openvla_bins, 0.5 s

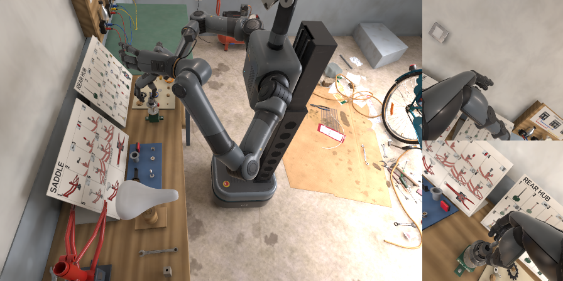R -308 -207 1154, -2 63 77, -96 21 -19, 35, tips 10 19 123, 26 70 124, 6 70 124, -15 71 121. L -221 -298 758, -45 -62 64, 89 -26 38, 96, tips 17 13 122, 29 -106 123, 6 -107 125, -18 -107 121. Base. Camera 1754, 7 -61 -79

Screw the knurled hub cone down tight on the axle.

138 127 130 128 128 128 85 128 128 128 128 128 128 128 128 128 128 128 128 128 129 128 128 128 128 255 128 128 128 128 128 128 128 128 128 128 128 128 128 128 129
